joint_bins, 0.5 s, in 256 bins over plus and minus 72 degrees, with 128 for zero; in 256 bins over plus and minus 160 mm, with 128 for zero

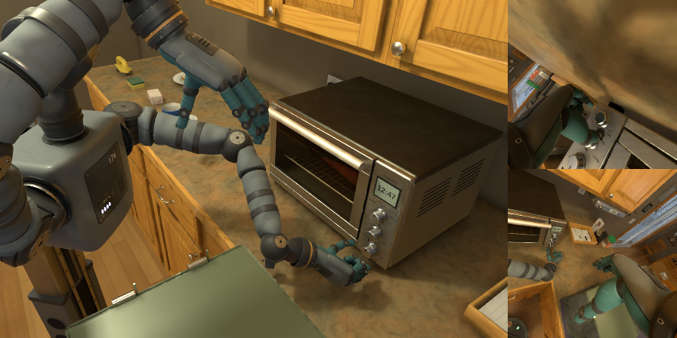R joints 152 26 -94 83 -68 100 -122, 376 -71 1386, 0 0 -100, 100 0 0, 96, tips 15 -12 123, 21 106 124, 4 106 125, -13 107 122, -28 104 102. L joints 82 9 -117 69 16 -67 0, 641 106 976, 67 73 -8, -60 60 53, 32, tips 15 -14 125, 15 -79 126, 6 -44 74, -10 -40 66, -21 -39 59. Torso joints 789. Camera 513 -531 1633, -15 81 -56, 98 19 0

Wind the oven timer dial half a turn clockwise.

128 128 128 128 128 128 128 255 128 128 128 128 128 128 128 128 128 128 128 128 128 128 128 127 129 128 119 127 137 126 52 128 122 127 128 136 127 128 128 127 128 128 127 128 128 128 128
